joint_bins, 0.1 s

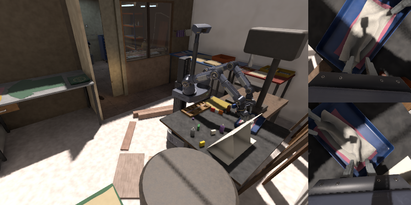R joints -12 64 -22 62 22 40 -67, 683 -121 872, 29 26 -92, 79 -60 8, 32. L joints -20 66 -19 65 7 39 -52, 657 57 866, 25 -17 -95, -83 -54 -12, 33. Torso joints 545. Base. Camera 989 -1538 1759, -64 58 -51, 67 74 0

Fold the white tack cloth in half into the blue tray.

128 130 128 126 128 128 128 75 128 129 128 127 128 128 128 76 128 128 128 128
